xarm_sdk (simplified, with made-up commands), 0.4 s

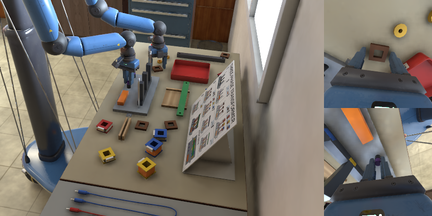R 368 24 836, 0 1 -100, -97 26 0, 18. L 469 255 800, -1 0 -100, 88 48 -1, 68. Base. Camera 719 -1241 1672, -11 79 -61, 98 17 4
right.set_servo_cartesian([368.1, 23.8, 835.5, 179.8, 0.4, -105.0])
right.set_gripper_position(165)
left.set_servo_cartesian([468.9, 255.2, 800.4, -179.6, -0.4, 118.4])
left.set_gripper_position(616)
base.move(0.0, 0.0, 0.0)

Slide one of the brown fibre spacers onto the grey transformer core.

right.set_servo_cartesian([368.1, 23.1, 837.1, 179.9, 0.3, -105.0])
right.set_gripper_position(286)
left.set_servo_cartesian([468.9, 254.6, 799.4, -179.9, 0.1, 118.4])
left.set_gripper_position(356)
base.move(0.0, -0.1, 0.0)
